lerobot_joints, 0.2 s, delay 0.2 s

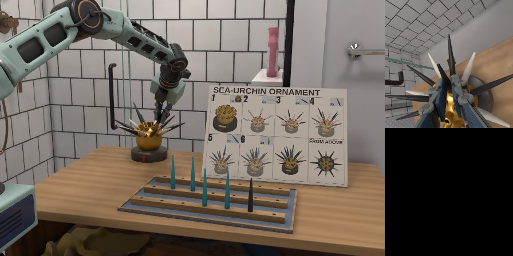R joints 13 59 -17 55 61 52 -39, 810 -138 147, 58 32 -75, -7 -89 -44, 11. Torso joints 374. Base. Camera -542 -535 425, 95 20 -22, 21 -98 0
{"j1.pos": 12.5, "j2.pos": 58.8, "j3.pos": -17.2, "j4.pos": 55.3, "j5.pos": 61.0, "j6.pos": 51.8, "j7.pos": -38.8, "grip.pos": 8, "t1.pos": 374.4, "forward.pos": 0.0, "left.pos": 0.0, "turn_left.pos": 0.0}

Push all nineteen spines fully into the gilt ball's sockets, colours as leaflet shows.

{"j1.pos": 12.6, "j2.pos": 58.7, "j3.pos": -17.0, "j4.pos": 55.7, "j5.pos": 61.2, "j6.pos": 51.6, "j7.pos": -39.2, "grip.pos": 19, "t1.pos": 374.3, "forward.pos": -0.1, "left.pos": 0.0, "turn_left.pos": 0.0}
